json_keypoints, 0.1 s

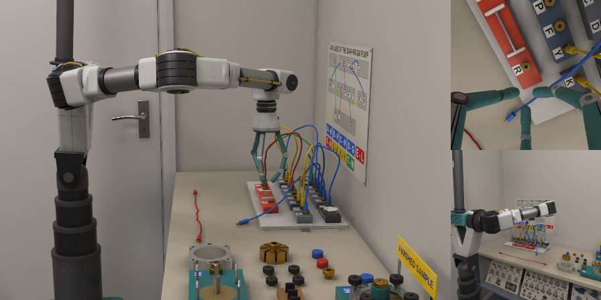R 614 -209 116, 1 -6 -100, 54 -84 6, 22, tips 0 -17 200, 15 9 199, -15 9 199. Base. Camera 351 -1933 583, 8 97 -21, 100 -8 0
{"arm": {"points": [612.4, -201.9, 235.5, 602.3, -191.7, 114.5, 624.9, -227.2, 116.9], "thumb": [0.0, -17.3, 199.9], "index": [14.9, 9.1, 199.5], "middle": [-15.3, 8.8, 199.4]}, "base": [0.0, 0.0, 0.000]}

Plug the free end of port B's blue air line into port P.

{"arm": {"points": [615.6, -204.4, 228.7, 604.9, -195.6, 107.7, 614.5, -236.6, 111.2], "thumb": [0.0, -17.9, 199.9], "index": [14.8, 9.0, 199.5], "middle": [-15.9, 9.6, 199.2]}}
